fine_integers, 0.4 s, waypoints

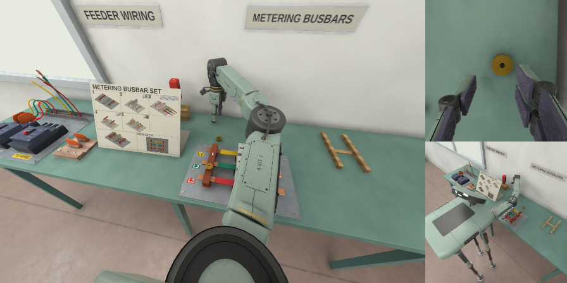R 877 134 53, -1 0 -100, 99 -13 -1, 46. Base. Head 12 45. Camera 236 17 502, 69 15 -71, 21 -98 0
87693,13405,5323,-23589,-20620,34,4610,0,0,0,2091,7842

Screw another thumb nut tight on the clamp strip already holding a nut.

88401,14318,4152,-23683,-20662,65,4607,3,5,1,2089,7841
